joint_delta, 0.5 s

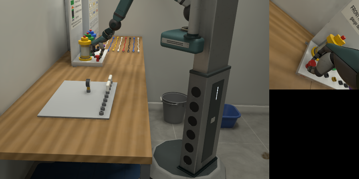R joints -33 47 107 -11 0, 537 323 65, 0 0 -100, 84 54 0, 12, tips 15 27 123, 17 63 125, 7 45 63. Torso joints 727. Base. Camera -828 1379 518, 65 -67 -37, -71 -70 3

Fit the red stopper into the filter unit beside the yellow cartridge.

R500496504502500508t500494500i500506500m500500500 B500500500
